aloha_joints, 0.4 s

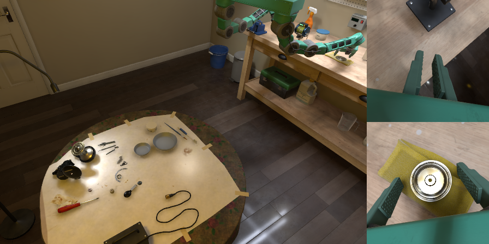R joints 35 33 32 36 63 -99 150, 645 -530 184, 54 27 -80, 45 -90 0, 102. L joints -9 9 70 31 63 -106 162, 614 16 253, 25 -54 -80, -90 -43 0, 18. Torso joints 267. Base. Camera -1632 -903 1133, 54 52 -67, 69 -72 0
[-0.159, 0.164, 1.213, 0.536, 1.102, -1.844, 2.836, 0.17, 0.610, 0.578, 0.561, 0.626, 1.097, -1.732, 2.621, 0.98, 0.267, 0.000, 0.000, 0.000]

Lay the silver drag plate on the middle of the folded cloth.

[-0.159, 0.164, 1.213, 0.536, 1.102, -1.844, 2.835, 0.17, 0.661, 0.521, 0.747, 0.661, 1.219, -1.961, 2.777, 0.98, 0.267, 0.000, 0.000, 0.000]
